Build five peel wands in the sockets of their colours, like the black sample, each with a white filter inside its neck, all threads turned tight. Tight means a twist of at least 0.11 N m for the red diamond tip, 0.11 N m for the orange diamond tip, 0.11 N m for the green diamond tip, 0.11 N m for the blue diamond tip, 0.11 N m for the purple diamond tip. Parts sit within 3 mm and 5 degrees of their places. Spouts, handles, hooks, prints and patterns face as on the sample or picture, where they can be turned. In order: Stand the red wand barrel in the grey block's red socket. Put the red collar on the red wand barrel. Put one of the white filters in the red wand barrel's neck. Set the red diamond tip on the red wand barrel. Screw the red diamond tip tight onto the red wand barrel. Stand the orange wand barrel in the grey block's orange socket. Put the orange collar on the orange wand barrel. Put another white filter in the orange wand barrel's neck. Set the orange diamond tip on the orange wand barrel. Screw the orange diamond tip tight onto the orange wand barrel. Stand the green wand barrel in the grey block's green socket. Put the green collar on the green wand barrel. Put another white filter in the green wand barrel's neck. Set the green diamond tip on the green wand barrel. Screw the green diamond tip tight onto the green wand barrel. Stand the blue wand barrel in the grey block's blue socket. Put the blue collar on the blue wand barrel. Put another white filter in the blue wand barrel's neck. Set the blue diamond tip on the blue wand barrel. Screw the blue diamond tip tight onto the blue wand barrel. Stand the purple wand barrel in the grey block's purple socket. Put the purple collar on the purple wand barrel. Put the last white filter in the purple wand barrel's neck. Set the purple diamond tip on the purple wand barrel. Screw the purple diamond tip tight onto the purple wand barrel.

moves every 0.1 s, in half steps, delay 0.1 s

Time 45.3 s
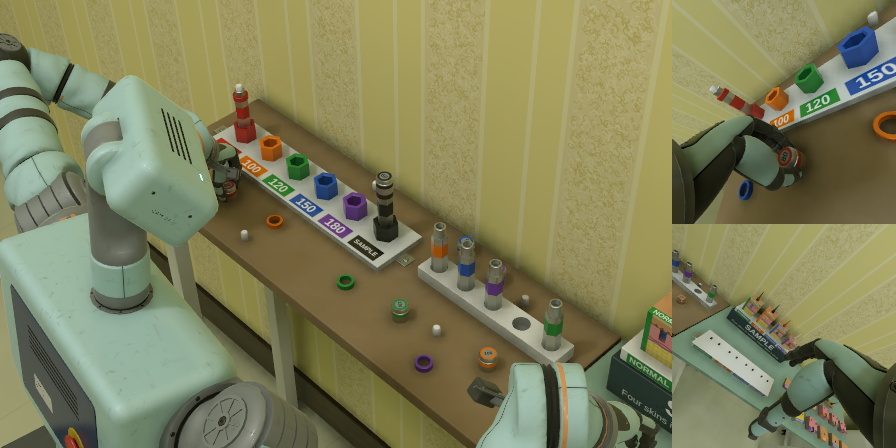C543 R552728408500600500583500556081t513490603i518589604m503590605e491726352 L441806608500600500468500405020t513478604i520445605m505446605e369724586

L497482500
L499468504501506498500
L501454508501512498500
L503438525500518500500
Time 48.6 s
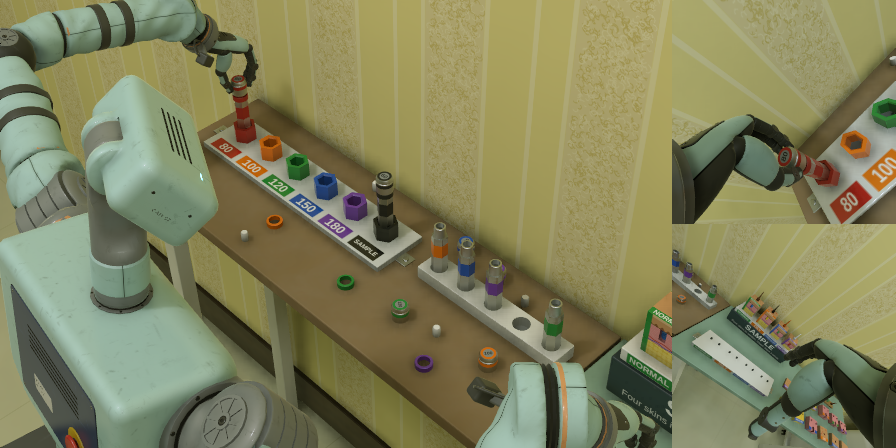C543 R552728408500600500583500556081t513490603i518589604m503590605e490726352 L447778645500600500424500436020t513478604i520445605m505446605e371723587

L498498499500532500500m500504499
L498498499500552500500
L500498500500570500500t500490498
L500498500498580499500e536544522
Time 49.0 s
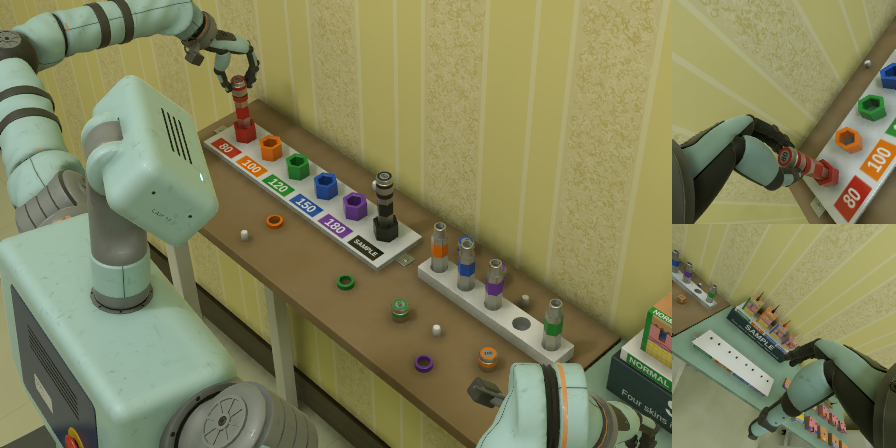C543 R552728407500600500583500556081t513490603i518589604m503590605e491726352 L447778645500600500411500454020t512478604i521445606m506445605e372725588

L498498499500582500500
L498498499500582500500
L498498499500578500500
L500498497502564501500e579544518
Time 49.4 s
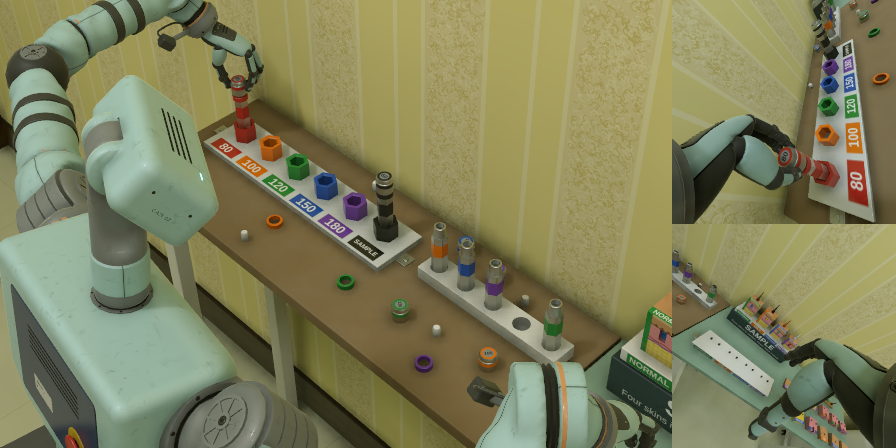C543 R552728408500600500583500556081t513490603i518589604m503590605e491726352 L447778646500600499401500514020t512478604i521445606m506445605e382735593

L500498497502546501500t502490497
L497498498502524501500
L497498498
hold
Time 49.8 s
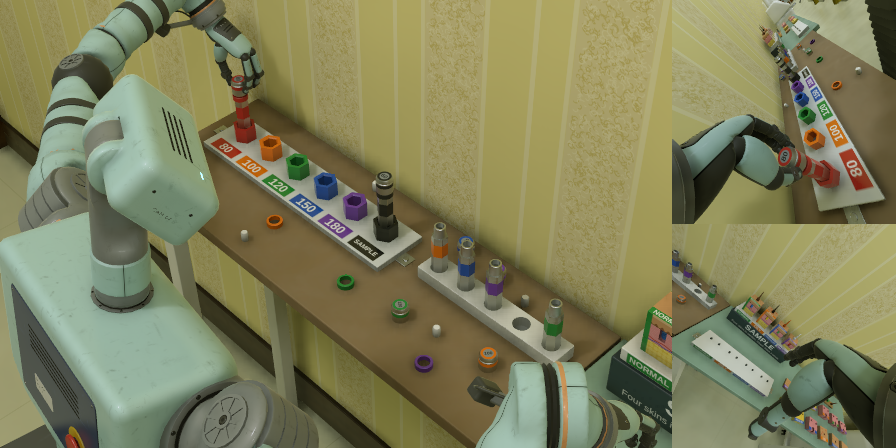C543 R552728408500600500583500556081t513490603i518589604m503590605e490726351 L447778645501600500412501547020t512478604i521445606m506445605e395741595

hold
L498498499499498502500t501493499i499505499m500503499e506508499
L497498498499494502500t500498500i500502500m500501500e500514500
L497498498500490500500t500501500i500499500m500499500
